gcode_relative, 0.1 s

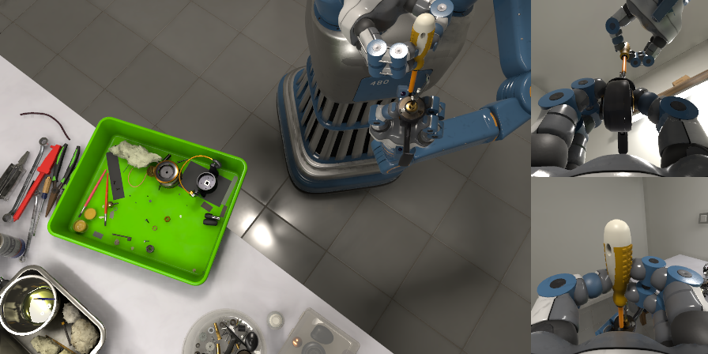R 411 -177 468, 92 39 10, 40 -88 -24, 12, tips 0 -18 107, 15 17 109, -15 16 108. L 430 -144 322, 6 -18 98, -31 -94 -15, 23, tips 0 23 115, 15 -22 117, -15 -22 117. Camera 687 -402 901, -31 4 -95, 14 99 0

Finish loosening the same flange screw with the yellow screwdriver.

T1 G91 G1 X0.0 Y0.0 Z0.0 A0.0 B0.0 C0.0 S0.0
T2 G91 G1 X0.0 Y0.0 Z0.0 A0.0 B0.0 C0.0 S7.3
